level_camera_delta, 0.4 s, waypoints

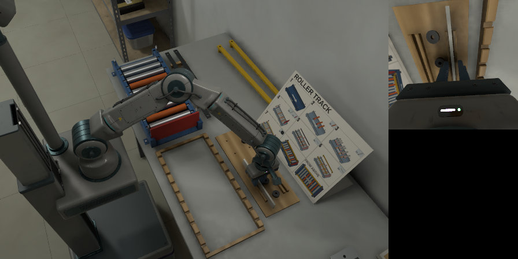R 239 1128 623, 0 100 0, -90 0 -43, 22. Base. Camera 1967, 0 79 61, 100 0 0

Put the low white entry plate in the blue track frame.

R500499500500500500478 B500500500
